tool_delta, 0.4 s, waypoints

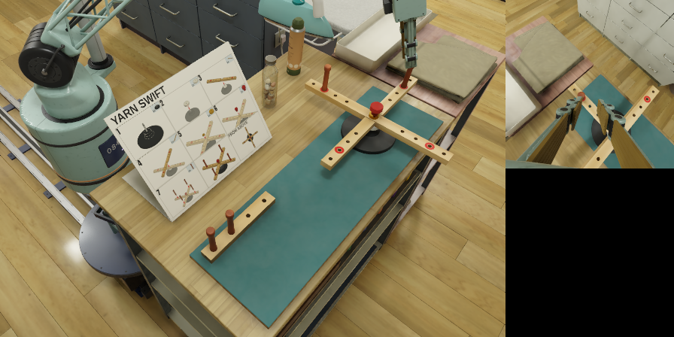R 481 751 1028, 32 95 -3, -6 -1 -100, 40. Base. Camera 995, 0 79 62, 100 0 0

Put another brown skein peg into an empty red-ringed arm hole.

R398611473498499507499 B500500500
